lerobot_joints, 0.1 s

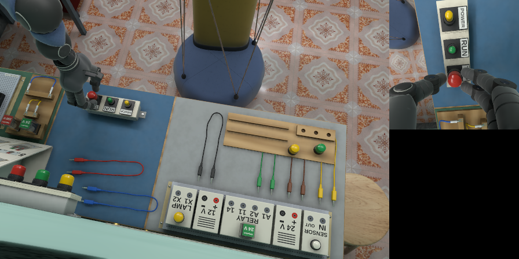R joints 121 63 -121 124 -80 10 162, 603 -405 85, 0 0 -100, 97 -25 0, 26, tips 0 -26 177, 15 22 177, -15 24 178. Torso joints 573. Base. Camera 1008 -26 949, -34 -5 -94, -9 100 -2
{"j1.pos": 121.4, "j2.pos": 63.0, "j3.pos": -121.0, "j4.pos": 124.0, "j5.pos": -80.4, "j6.pos": 9.7, "j7.pos": 162.3, "grip.pos": 17, "thumb_x.pos": 0.0, "thumb_y.pos": -25.6, "thumb_z.pos": 177.0, "index_x.pos": 15.2, "index_y.pos": 22.1, "index_z.pos": 177.5, "middle_x.pos": -15.2, "middle_y.pos": 23.9, "middle_z.pos": 178.4, "t1.pos": 573.2, "forward.pos": 0.0, "left.pos": 0.0, "turn_left.pos": 0.0}

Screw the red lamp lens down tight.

{"j1.pos": 122.6, "j2.pos": 62.8, "j3.pos": -122.2, "j4.pos": 123.9, "j5.pos": -79.9, "j6.pos": 10.1, "j7.pos": 142.6, "grip.pos": 18, "thumb_x.pos": 0.0, "thumb_y.pos": -26.2, "thumb_z.pos": 176.5, "index_x.pos": 15.2, "index_y.pos": 23.6, "index_z.pos": 178.0, "middle_x.pos": -15.2, "middle_y.pos": 23.7, "middle_z.pos": 178.4, "t1.pos": 572.6, "forward.pos": 0.0, "left.pos": 0.0, "turn_left.pos": 0.0}
